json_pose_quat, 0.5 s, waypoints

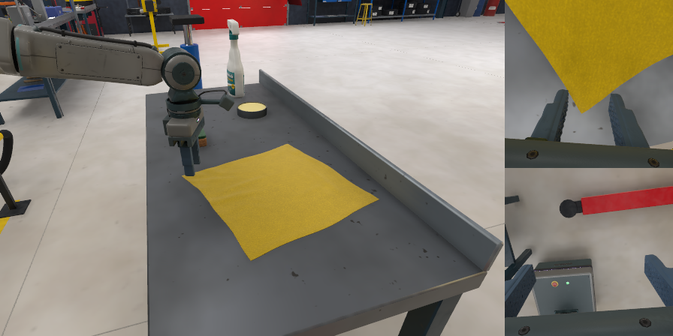R 724 -239 1084, 0 0 -100, 0 -100 0, 110. L 406 653 916, 0 0 -100, -37 -93 0, 40. Camera 369 53 1260, 24 82 -52, 96 -29 -1
{"right": {"position": [0.724, -0.239, 1.084], "rotation": [0.001, 1.000, 0.000, -0.001], "gripper": 0.110}, "left": {"position": [0.406, 0.653, 0.916], "rotation": [0.000, 0.982, -0.190, 0.001], "gripper": 0.040}}

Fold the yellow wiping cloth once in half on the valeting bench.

{"left": {"position": [0.407, 0.654, 0.891]}}
